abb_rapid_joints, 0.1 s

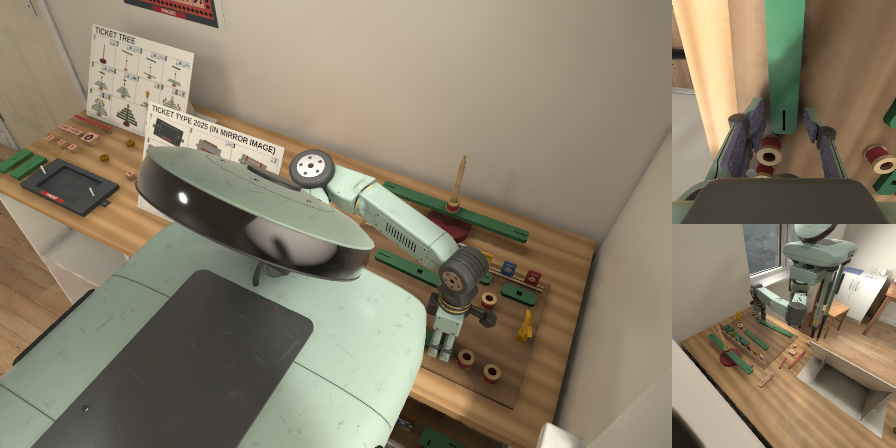R joints -35 102 81 142 76 86 -23, 460 -179 31, -1 0 -100, 99 10 -1, 50. Torso joints 577. Base. Camera -133 -242 986, 60 33 -73, 48 -88 0
MoveAbsJ [-35.4,101.7,81.4,141.9,75.7,85.9,-22.6], vmax, fine, tool0;
g_MoveTo 49.9;
Set_torso [577.0];
Set_base [0.0,0.0,0.0];

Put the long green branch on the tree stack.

MoveAbsJ [-35.4,101.5,81.9,142.0,76.4,85.6,-22.8], vmax, fine, tool0;
Set_base [-0.1,0.1,0.0];
